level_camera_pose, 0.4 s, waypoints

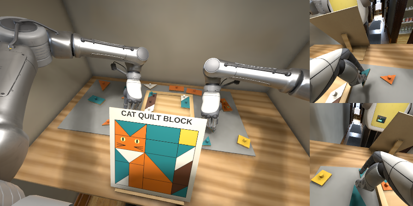R 263 466 323, 31 93 -18, -51 0 -86, 11, tips 15 31 134, 16 70 135, 7 48 78, -11 43 71. L -135 453 397, -36 92 -16, -40 0 92, 1, tips 16 -38 134, 17 -61 136, 7 -48 70, -11 -46 63. Base. Camera 544, 0 71 70, 100 0 0
R566617331531593482449500414011t500500500i500500500m500500500r500500500 L466613349464592484460500592001t500500500i500500500m500500500r500500500 B500500500

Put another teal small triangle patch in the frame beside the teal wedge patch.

R592617321536593492478500402011t500499500m500500502 L496613355474593473428500569000t501490497i501509497m500499498r500499498
